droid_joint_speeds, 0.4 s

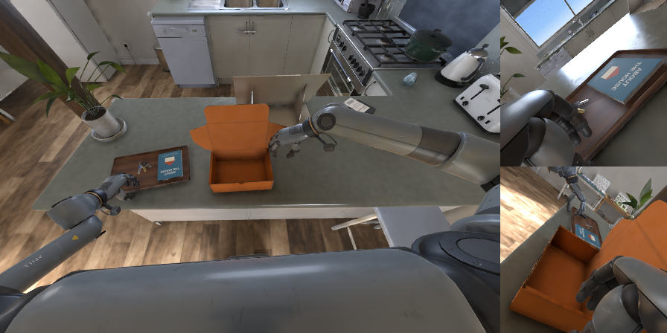R joints 41 75 -54 119 101 -46 -38, 494 -150 141, 2 8 -100, 20 98 8, 35, tips 17 21 123, 26 73 125, 6 73 125, -15 74 121. L joints -32 71 -12 108 6 -11 60, 436 449 30, 21 -2 -98, -98 5 -21, 31, tips 17 -23 124, 26 -70 125, 6 -70 124, -15 -70 121. Torso joints 808. Base. Head -4 57. Camera 120 -4 650, 54 -4 -84, -7 -100 0

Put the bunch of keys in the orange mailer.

[0.00, 0.00, 0.00, 0.00, 0.00, 0.00, 0.00, 0.63, 0.000, 0.000, 0.000, 0.000, 0.000, 0.000, 0.000, 0.000, 0.000, 0.000, 0.000, 0.000, -0.47, 0.38, 0.51, 0.34, 0.20, -0.05, 0.17, 0.68, 0.000, 0.000, 0.000, 0.000, 0.000, 0.000, 0.000, 0.000, 0.000, 0.000, 0.000, 0.000, 0.000, 0.000, 0.000, 0.000, 0.00, 0.00]
